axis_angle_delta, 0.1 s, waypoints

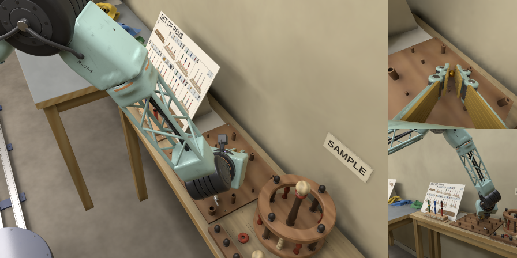R 924 -335 29, 63 48 -61, 64 -76 7, 14. Camera 453 -895 869, 35 61 -71, 87 -49 0

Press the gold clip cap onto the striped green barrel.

position: -0.2 0.2 3.2; rotation: -0.85 0.53 0.00 0.2; gripper: 0.0
